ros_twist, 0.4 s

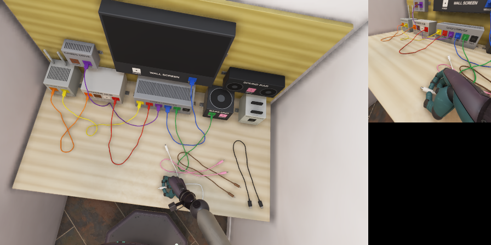R 380 -45 -3, -15 52 -84, 96 28 0, 0, tips 18 37 106, 19 56 108, 7 43 66, -10 40 59, -21 40 53. Base. Camera 311 -27 1158, 33 -6 -94, 11 -99 11

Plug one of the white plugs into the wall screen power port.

twist: {linear: {x: 0.000, y: 0.000, z: 0.032}, angular: {x: 0.00, y: 0.00, z: 0.00}}
gripper: {position: 0.000}
thumb: {thumb_x: 0.000, thumb_y: 0.000, thumb_z: 0.000}
index: {index_x: 0.000, index_y: 0.000, index_z: -0.002}
middle: {middle_x: 0.000, middle_y: 0.003, middle_z: -0.010}
ring: {ring_x: 0.000, ring_y: 0.002, ring_z: -0.005}
little: {little_x: -0.001, little_y: 0.003, little_z: -0.004}
cmd_vel: {linear: {x: 0.000, y: 0.000}, angular: {z: 0.000}}
